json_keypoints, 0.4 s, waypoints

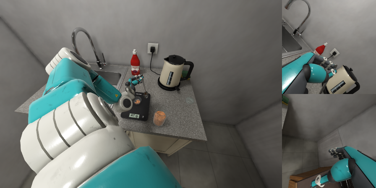R 358 -211 417, 0 0 -100, 100 -7 0, 63, tips 10 -8 81, 14 69 82, 3 70 83, -8 70 80, -19 69 68. L 278 348 252, 99 -5 15, -7 -99 12, 0, tips 10 -26 81, 14 -35 83, 3 -33 83, -8 -30 80, -17 -30 72. Head 54 49. Camera 66 63 542, 38 52 -76, 80 -59 0
{"right": {"points": [357.9, -211.9, 537.2, 316.5, -208.6, 417.1, 399.8, -214.2, 417.2], "thumb": [9.8, -7.6, 81.3], "index": [13.9, 69.4, 82.1], "middle": [2.6, 69.8, 82.7], "ring": [-8.3, 70.1, 80.3], "little": [-18.6, 68.6, 67.6]}, "left": {"points": [159.7, 354.1, 234.3, 277.5, 337.6, 253.0, 278.9, 357.4, 250.6], "thumb": [10.4, -26.2, 81.4], "index": [13.5, -35.0, 82.7], "middle": [3.1, -33.2, 82.9], "ring": [-8.0, -29.9, 80.0], "little": [-17.5, -29.9, 72.0]}, "head": [0.935, 0.862]}

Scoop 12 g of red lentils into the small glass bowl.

{"left": {"points": [183.3, 285.9, 242.1, 299.0, 259.4, 262.2, 302.4, 278.6, 257.9], "thumb": [10.7, -38.0, 76.7], "index": [13.0, -28.7, 80.4], "middle": [2.5, -29.4, 81.1], "ring": [-7.7, -28.4, 78.7], "little": [-17.4, -29.9, 72.0]}, "head": [0.933, 0.862]}
